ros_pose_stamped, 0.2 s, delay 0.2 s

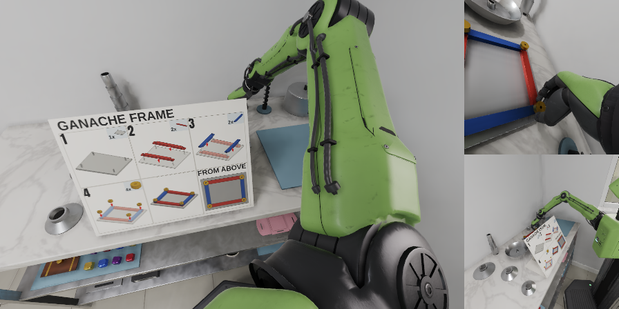R 597 -465 38, -5 -14 -99, 96 26 -9, 21, tips 13 27 124, 24 63 124, 5 64 125, -10 43 55. Base. Head -38 48. Camera 112 -49 496, 53 -41 -74, -62 -79 0
pose: {position: {x: 0.5968, y: -0.4648, z: 0.0377}, orientation: {x: 0.605, y: 0.793, z: -0.071, w: 0.022}}
gripper: {position: 0.0212}
thumb: {thumb_x: 0.0125, thumb_y: 0.0272, thumb_z: 0.1242}
index: {index_x: 0.0240, index_y: 0.0631, index_z: 0.1243}
middle: {middle_x: 0.0053, middle_y: 0.0636, middle_z: 0.1249}
ring: {ring_x: -0.0100, ring_y: 0.0430, ring_z: 0.0553}
base: {forward: 0.0000, left: 0.0000, turn_left: 0.000}
head: {pan: -0.663, tilt: 0.839}

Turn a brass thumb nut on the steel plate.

pose: {position: {x: 0.5967, y: -0.4651, z: 0.0365}, orientation: {x: 0.604, y: 0.794, z: -0.072, w: 0.020}}
gripper: {position: 0.0363}
thumb: {thumb_x: 0.0134, thumb_y: 0.0198, thumb_z: 0.1240}
index: {index_x: 0.0239, index_y: 0.0738, index_z: 0.1250}
middle: {middle_x: 0.0063, middle_y: 0.0722, middle_z: 0.1247}
ring: {ring_x: -0.0100, ring_y: 0.0420, ring_z: 0.0603}
